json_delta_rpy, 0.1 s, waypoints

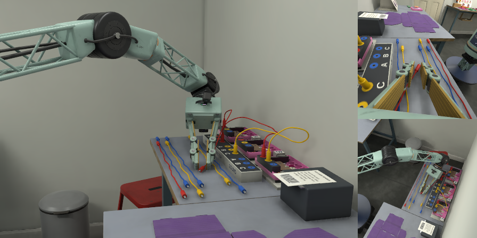R 820 366 26, -22 -81 -54, -96 27 0, 21. Base. Camera 550 -659 385, 19 96 -21, 98 -19 0

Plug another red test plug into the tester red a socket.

{"arm": {"position": {"x": 0.4, "y": 0.2, "z": -0.7}, "rotation": {"roll": 0.1, "pitch": -0.1, "yaw": 0.0}, "grip": 0.00}, "base": {"forward": 0.1, "left": 0.0, "turn_left": 0.0}}
